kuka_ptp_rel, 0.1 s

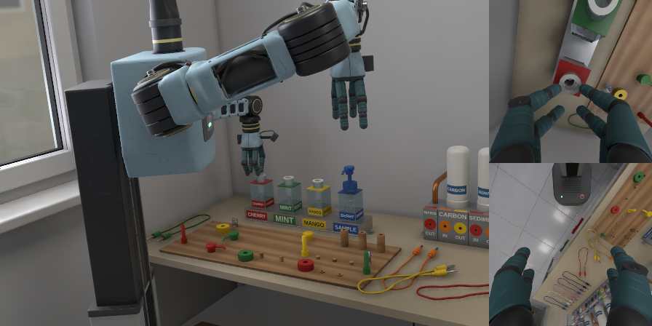R joints 109 21 -88 98 109 -97 -12, 411 -17 1257, 0 0 -100, 0 100 0, 112, tips 19 -66 131, 19 66 131, -19 66 131, -19 -66 131. L joints -32 58 48 59 61 -86 23, 191 731 968, 0 0 -100, -28 -96 0, 24, tips 19 20 131, 19 -21 131, -19 -17 131, -19 17 131. Torso joints 857. Base. Camera 234 -1265 1482, -4 97 -24, 100 2 -8

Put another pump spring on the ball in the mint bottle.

L: PTP_REL {A1 -0.24, A2 0.01, A3 0.40, A4 0.29, A5 -0.02, A6 -0.30, A7 0.08}
L: GRIP(23.7)
